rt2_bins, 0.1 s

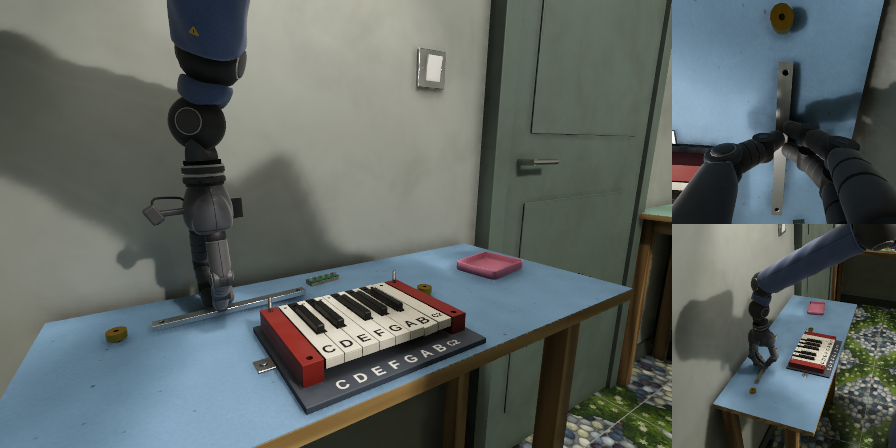R 614 -788 831, -3 -1 -100, 17 -99 0, 0, tips 0 -11 177, 15 8 178, -15 8 178. Base. Camera 608 -241 1047, -33 -92 -20, -94 34 -1

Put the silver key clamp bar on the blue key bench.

0 128 128 128 128 128 128 255 128 122 130 128 132 130 128 133 130 128 128 128
